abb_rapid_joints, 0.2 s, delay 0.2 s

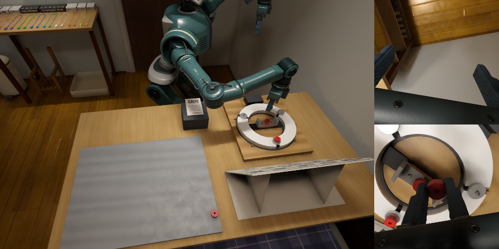R joints 80 50 -66 87 -97 106 -131, 510 -310 117, -1 0 -100, 25 97 0, 24. L joints 126 40 -96 105 -59 99 -114, 389 150 266, 0 0 -100, 0 100 0, 110. Torso joints 257. Base. Camera 321 -1083 792, -16 63 -76, 96 27 1
T_ROB_R: MoveAbsJ [80.5,50.2,-66.3,86.5,-97.0,106.4,-131.2], vmax, fine, tool0;
T_ROB_R: g_MoveTo 24.4;
T_ROB_L: MoveAbsJ [125.7,40.1,-96.3,105.4,-59.2,99.0,-113.6], vmax, fine, tool0;
T_ROB_L: g_MoveTo 110.0;
Set_torso [257.5];
Set_base [0.0,0.0,0.0];

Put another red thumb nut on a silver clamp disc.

T_ROB_R: MoveAbsJ [85.5,35.8,-73.0,67.3,-98.8,101.9,-151.5], vmax, fine, tool0;
T_ROB_R: g_MoveTo 0.0;
T_ROB_L: MoveAbsJ [125.6,40.1,-96.3,105.6,-59.3,98.8,-113.5], vmax, fine, tool0;
Set_torso [258.6];
Set_base [-0.1,0.0,0.0];
